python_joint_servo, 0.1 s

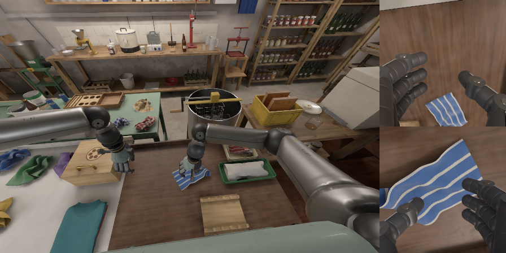R joints 62 25 -85 102 -81 -26 76, 436 -42 92, 3 11 -99, 6 99 12, 49, tips 0 -34 145, 23 33 147, 0 33 147, -23 33 146. L joints 95 50 -110 113 -74 -3 -39, 466 258 186, -1 0 -100, 98 -18 0, 40, tips 0 30 145, 23 -28 147, 0 -28 147, -23 -28 147. Torso joints 851. Base. Camera 135 -8 778, 68 -8 -73, -11 -99 0
right.servo_j([1.091, 0.434, -1.486, 1.779, -1.406, -0.447, 1.328])
right.gripper.move(0.049)
right.move_thumb(0.000, -0.034, 0.145)
right.move_index(0.023, 0.033, 0.147)
right.move_middle(0.000, 0.033, 0.147)
right.move_ring(-0.023, 0.033, 0.146)
left.servo_j([1.662, 0.877, -1.920, 1.970, -1.290, -0.051, -0.674])
left.gripper.move(0.040)
left.move_thumb(0.000, 0.030, 0.145)
left.move_index(0.023, -0.028, 0.147)
left.move_middle(0.000, -0.028, 0.147)
left.move_ring(-0.023, -0.028, 0.147)
torso.move(0.851)
base.move(0.000, 0.000, 0.000)

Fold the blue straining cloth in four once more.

right.servo_j([1.169, 0.369, -1.591, 1.720, -1.368, -0.390, 1.220])
right.move_thumb(0.000, -0.035, 0.145)
left.servo_j([1.663, 0.877, -1.919, 1.971, -1.291, -0.050, -0.674])
